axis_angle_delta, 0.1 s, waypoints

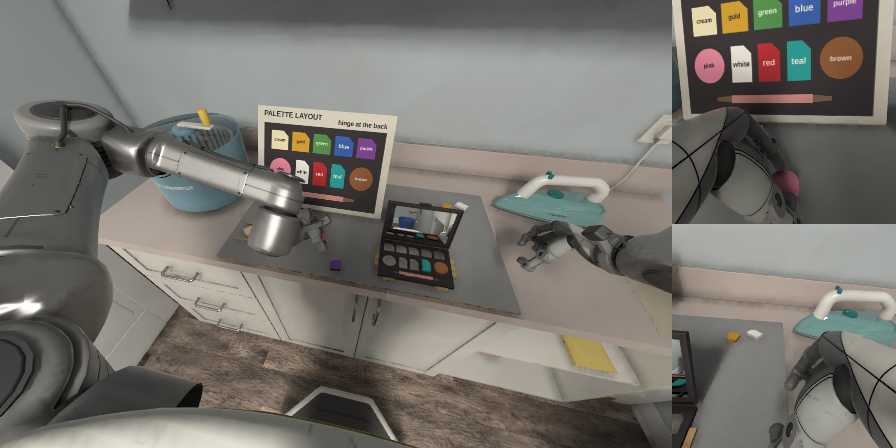R 517 -344 100, 15 43 -89, 94 -34 -1, 24, tips 15 22 122, 17 79 124, 7 47 80, -11 44 71. L 510 125 49, 19 -40 -90, -90 -44 0, 15, tips 16 -29 122, 17 -73 124, 7 -48 73, -11 -44 65. Base. Head 11 47. Camera 133 15 525, 67 13 -73, 19 -98 0

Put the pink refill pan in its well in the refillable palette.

right position: 0.0 0.0 0.0; rotation: 0.67 -0.35 0.65 0.3; gripper: 2.4; thumb: 0.0 -0.1 0.0; index: 0.0 0.1 0.0; middle: 0.0 0.0 -0.1; ring: 0.0 0.0 0.0
left position: -0.4 -6.9 0.0; rotation: 0.02 0.02 -1.00 9.5; gripper: 0.0; thumb: 0.0 -0.4 -0.1; index: 0.0 0.3 -0.1; middle: 0.0 0.0 0.0; ring: 0.0 0.1 0.1
base: 0.0 -0.1 0.0
head: -0.7 -0.2
